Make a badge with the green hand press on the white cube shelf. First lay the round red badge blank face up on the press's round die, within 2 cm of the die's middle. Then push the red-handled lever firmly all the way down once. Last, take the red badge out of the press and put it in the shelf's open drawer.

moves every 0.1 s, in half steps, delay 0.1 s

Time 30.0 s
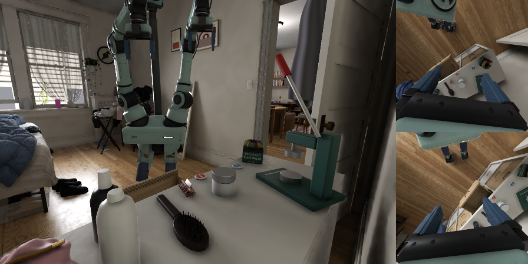C512 R442464453500600500600500499094e398436506 L508450471500600500600500499094e489429533

hold
L500512492497500500500
L501532476494502500495
L502558458489504500500
L504580440484506502497
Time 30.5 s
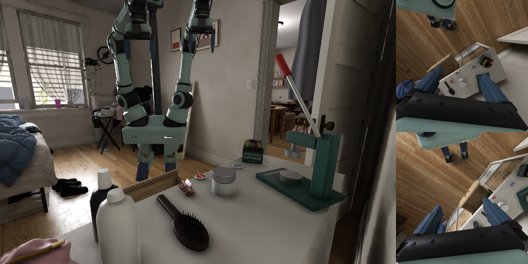C512 R442464454500600500600500499094e398436506 L508454468500600498600500499089e489429534

L504594432480506503500
L502600425477506503497
L504602424477504503500
L502602422479506502497
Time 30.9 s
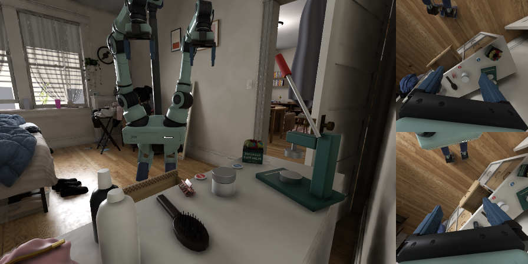C512 R442464454500600500600500499094e398436506 L508474454498599484600501494083e491429534

L504602424479506502500
L504602424476506502497
L504602424476506502500
L504602424477506503497
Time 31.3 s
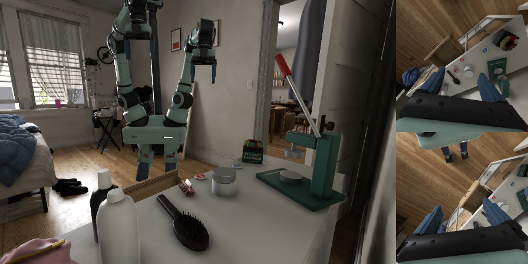C512 R442464453500600500600500499094e398436506 L509493440496596471600502491077e497431530

L501602424479506502500
L502604425479506502497
L501604429479506502500
L501606432477506503500
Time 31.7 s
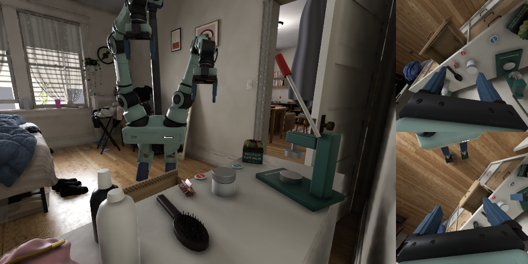C512 R442464453500600500600500499094e398436506 L510512426493591460599502486071e508436521

L500608436477506503500
L500612442479506502495e568554443
L497614448479506502500
L496616455479504502500
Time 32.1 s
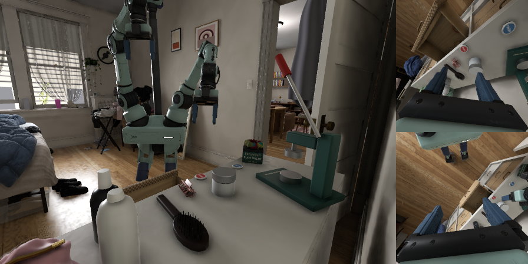C512 R442464453500600500600500499094e398436506 L510532415490585448598501482066e520445510

L492616465480504503500
L491612469482504502500
L491596478486504500500
L494570483489504500497
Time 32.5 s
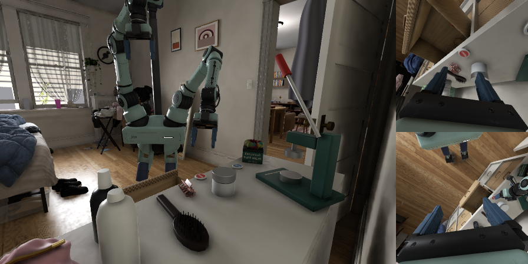C512 R442464453500600500600500499094e398436506 L508553409487579440598501480066e522453497

L500542492
hold
L501506499
hold
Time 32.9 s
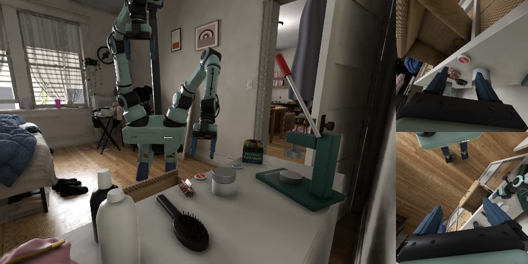C512 R442464454500600500600500499094e398436506 L508558408486577438598500479063e520456493

hold
hold
hold
L498516487
L496536475
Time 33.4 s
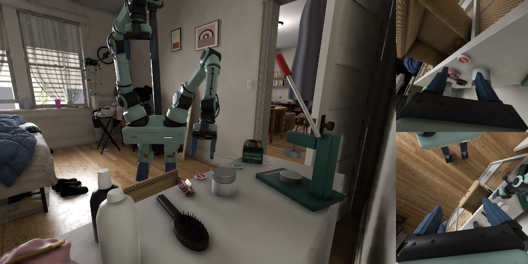C512 R442464454500600500600500499094e398436506 L508559408486577438598500479063e520456492

L492556462
L492564456500500500497
L492556462499500499497
L494542472499500499496
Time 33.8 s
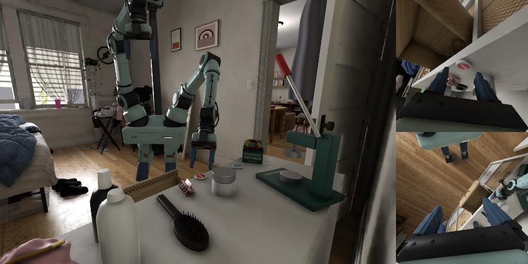C512 R442464453500600500600500499094e398436506 L506570400486577438598500478060e518465482

L498524484
hold
hold
L501500499
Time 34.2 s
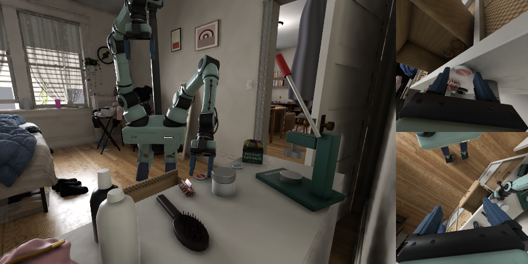C512 R442464453500600500600500499094e398436506 L506573398486577437598500478056e517467480

L499500499500500500481
hold
hold
hold
L500500500501500501493
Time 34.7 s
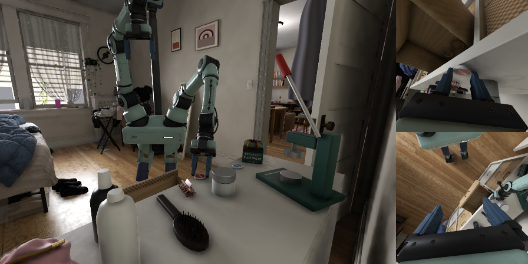C512 R442464453500600500600500499094e398436506 L506573398486577437598500478042e517467480

L500500500501500501504
hold
hold
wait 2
L501476499497494500500
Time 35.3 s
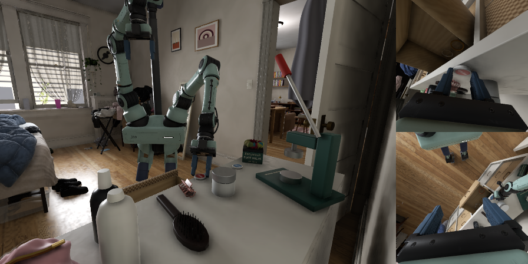C512 R442464453500600500600500499094e398436506 L506573398486577438598500478042e518468480

L506450500497488500500
L528422502496476499500
L557416507496468499500
L592432510493464499500
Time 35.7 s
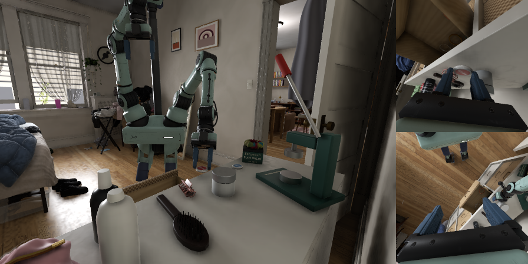C512 R441464453500600500600500499094e398436506 L511561399495575434600499491042e512458484

L615454515493464499500
L629474518494464497500
L634478519494464497500
L634480519494464497500
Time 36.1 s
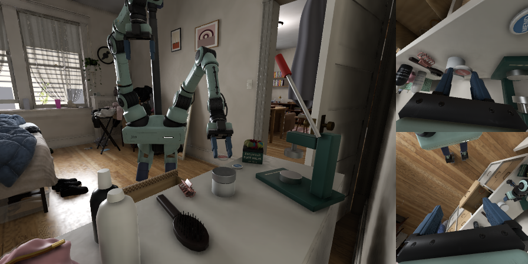C512 R442464453500600500600500499094e398436506 L533554402511573432599499514042e514455489

L635482520493464499500
L635484518493466499500
L633486513493464499500
L623490498496464499500
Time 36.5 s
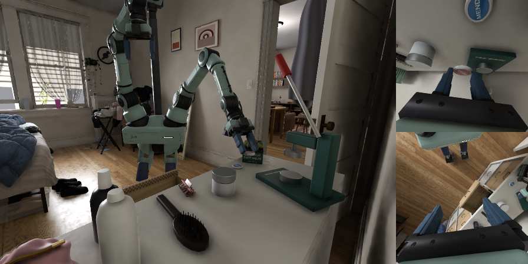C512 R442464454500600500600500499094e398436506 L558551405527570433593499536042e519456491

L608496481494464497500
L581504469496470499500
L550508465496478499500
L523506475
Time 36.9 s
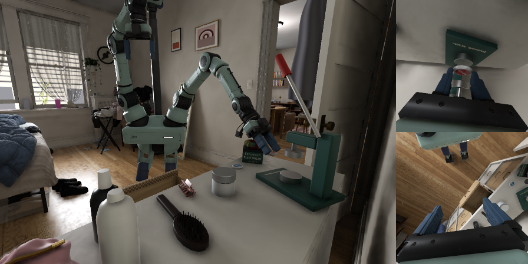C512 R442464453500600500600500499094e398436506 L575551401540568438584500554042e519463484

L507502487499494499500
hold
hold
hold
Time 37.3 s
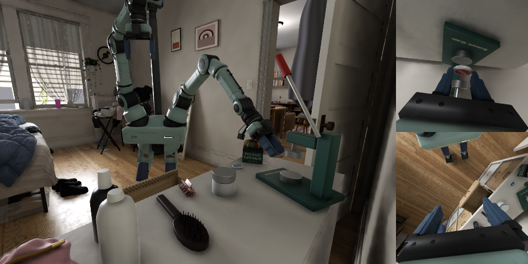C512 R442464454500600500600500499094e398436506 L575551399542567439583500556042e517464482

L511516483
L522530465
L533544451
L534546447
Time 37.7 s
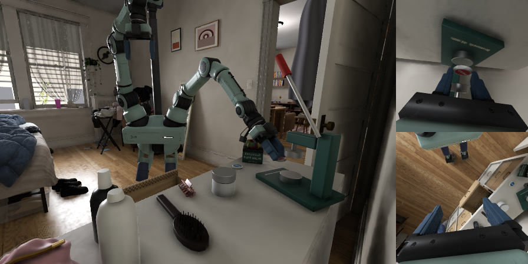C512 R442464453500600500600500499094e398436506 L579556394542567439583500556042e520471479

L530540457
L522528468
L512514484
L504506493499502499516
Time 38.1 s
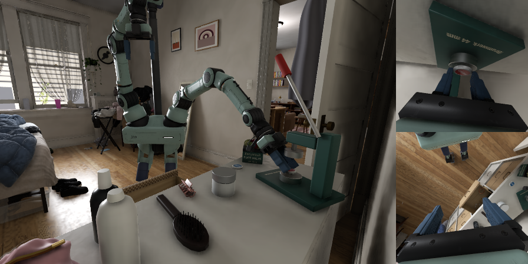C512 R442464453500600500600500499094e398436506 L583562387542567439583500556042e524482476

hold
hold
hold
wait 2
L489484517
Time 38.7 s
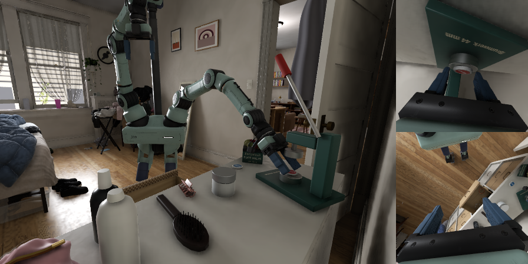C512 R442464453500600500600500499094e398436506 L583562387541567438583500555058e524482476

L477468536
L461442556
L454426566500502500494
L456406561
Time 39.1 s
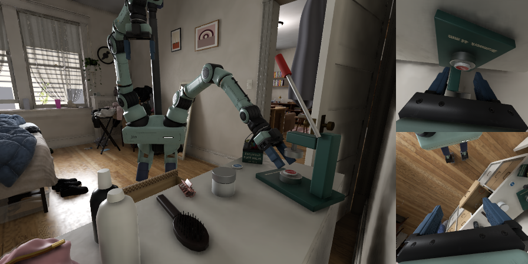C512 R442464453500600500600500499094e398436506 L578555394541567438583500555058e519468481

L465392552497504500488
L471382539497506500500
L477376530496508499491
L481372523497508497500
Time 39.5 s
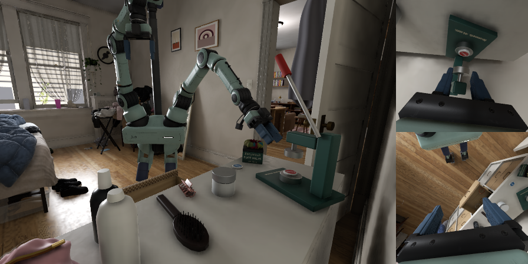C512 R442464453500600500600500499094e398436506 L572535404540565436585500553033e515451494

L481372520497508497491
L484372520497508497500
L484372520496510499491
L484372520496510499500
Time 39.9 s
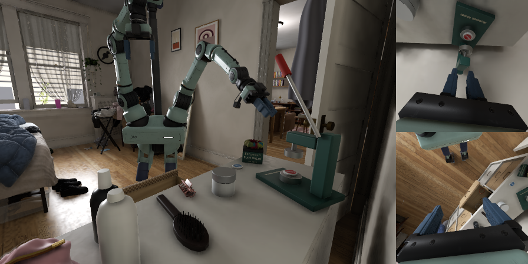C512 R442464453500600500600500499094e398436506 L569511407538563432588500548015e514442509

L482372522496508499493
L482374519496508499500
L485372516494508497494
L493374499497508497500
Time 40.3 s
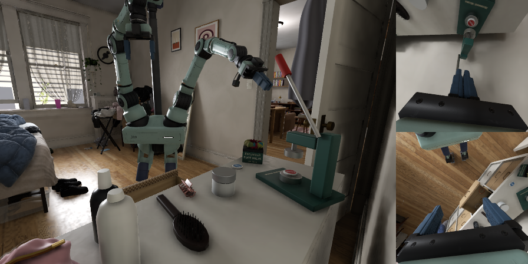C512 R442464454500600500600500499094e398436506 L565488411534561428590500543000e512437520

L502378480497506497500
L517388453
L529408434
L532452426
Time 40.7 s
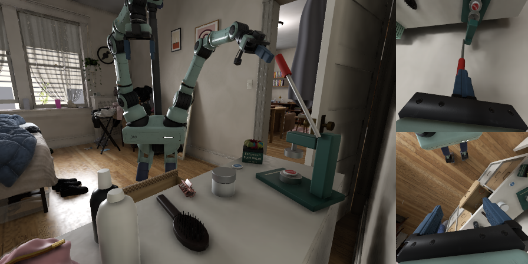C512 R442464454500600500600500499094e398436506 L566468409533559426591500540000e512438518

L531496430
L524524443
L520530458
L511520477
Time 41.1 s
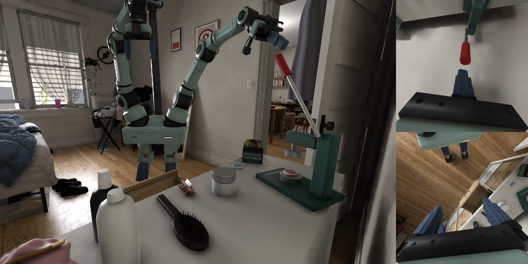C512 R442464453500600500600500499094e398436506 L572464395532559426591500540000e515448500

L505510491
hold
hold
L496512510
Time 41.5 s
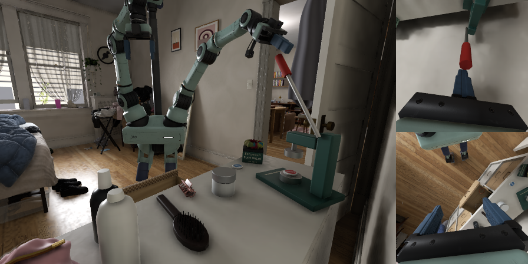C512 R442464453500600500600500499094e398436506 L573466393533559426591500540000e515448499

L489524523501500501500
L480540542504500501500
L473552557506502503500
L469568567507502504500
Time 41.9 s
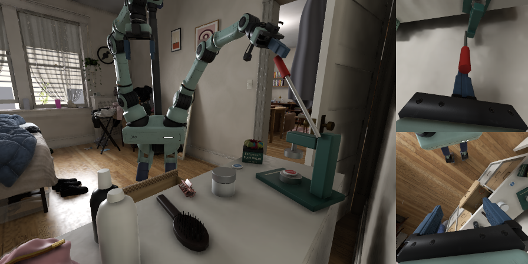C512 R442464453500600500600500499094e398436506 L570471398533560427591500540000e514443507

L469580573510500504500
L471590572511500505500
L471596566511500505500
L475600559511500505500
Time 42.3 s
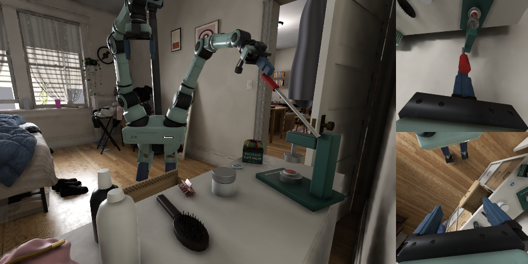C512 R441464453500600500600500499094e398436506 L565485411531565430592500540000e512438519

L477604550511500505500
L483606541511500505500
L487608534511500505500
L489602526510500504500
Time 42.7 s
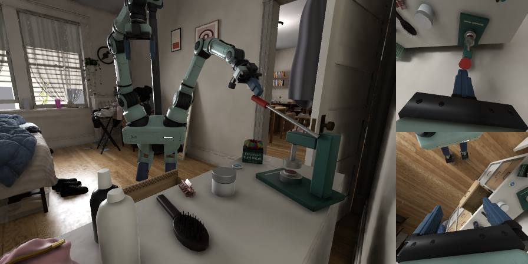C512 R441464454500600500600500499094e398436506 L561504419529569434592500540000e512437520

L493596519510500504500
L496580510509500503500
L497566506507500504500
L500552503
